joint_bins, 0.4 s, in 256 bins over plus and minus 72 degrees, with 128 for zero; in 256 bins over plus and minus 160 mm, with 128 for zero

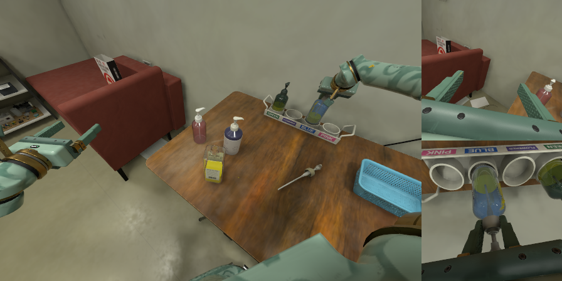R joints 113 73 -121 64 -122 55 35, 553 -713 179, 41 -45 -79, 73 68 -1, 29. L joints 74 67 -82 121 -7 -34 -79, 592 217 260, 90 -42 -14, -42 -91 -2, 100. Torso joints 273. Base. Head -20 48. Camera 167 -27 556, 63 -23 -74, -34 -94 0

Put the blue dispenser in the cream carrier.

125 128 128 127 129 125 130 55 128 128 128 128 128 128 128 233 128 128 128 128 128 128
